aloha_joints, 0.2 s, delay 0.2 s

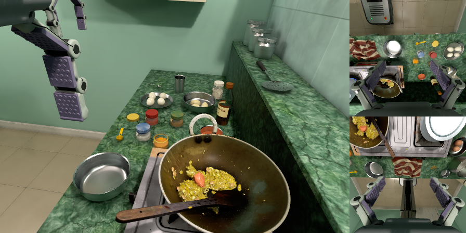R joints 107 -23 9 7 -115 25, 606 24 436, 0 0 -100, 0 -100 0, 106. L joints 20 113 101 116 -105 10, 369 466 435, 0 0 -100, 0 100 0, 106. Torso joints 745. Camera 718 -62 543, -9 84 -54, 99 13 4
[0.349, 1.972, 1.755, 2.024, -1.840, 0.175, 1.00, 1.870, -0.393, 0.161, 0.125, -2.005, 0.430, 1.00, 0.745]

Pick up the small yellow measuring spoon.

[0.341, 1.954, 1.735, 2.004, -1.831, 0.115, 1.00, 1.854, -0.393, 0.189, 0.118, -2.019, 0.431, 1.00, 0.744]
